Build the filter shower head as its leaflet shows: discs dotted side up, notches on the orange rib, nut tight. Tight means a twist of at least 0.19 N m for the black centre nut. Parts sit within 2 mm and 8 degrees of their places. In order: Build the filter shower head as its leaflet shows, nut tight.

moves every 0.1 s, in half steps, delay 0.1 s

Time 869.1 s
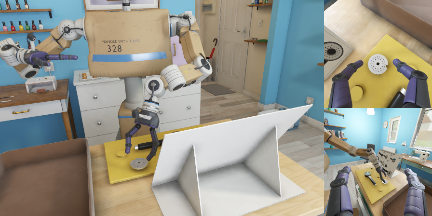C522 R409533465595507471471497404126t500426646i500574647e332552536 L480607421473583452413500550072t500544646i500456647e540553494

L502536502e491524518
L502530502e493518514
L503520504e494514511
L503512504
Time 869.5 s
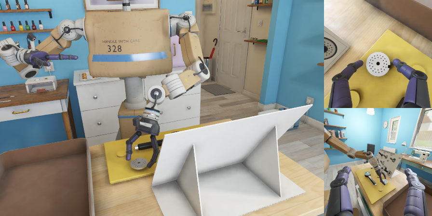C522 R409533465595507471471497404126t500426646i500574647e332552536 L480614420472583451413500550072t500544646i500456647e538558497

hold
hold
hold
Lt500495500i500510500
hold
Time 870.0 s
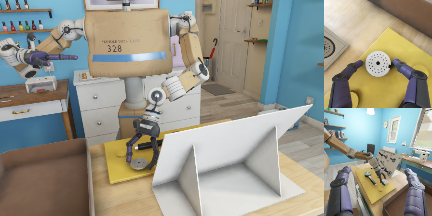C522 R409533465595507471471497404126t500426646i500574647e332552536 L480615420472583451413500549071t500544646i500456647e538559498

Lt500495500i500505500
Lt500495500i500504500
Lt500495500i500502500
Lt500499500
Lt500497500i500508499
Lt500493499i500513498
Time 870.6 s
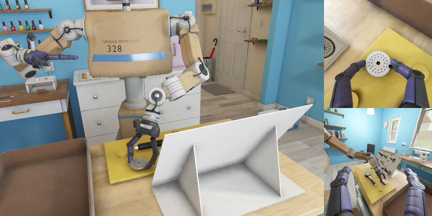C522 R409533465595507471471497404126t500426646i500574647e332552536 L480615420472583451413500549058t500538646i500464647e538559498

L503492504t500491498i500514497
L503482504t500489498i500514497
L505464505500502500500
L510442510500510500500
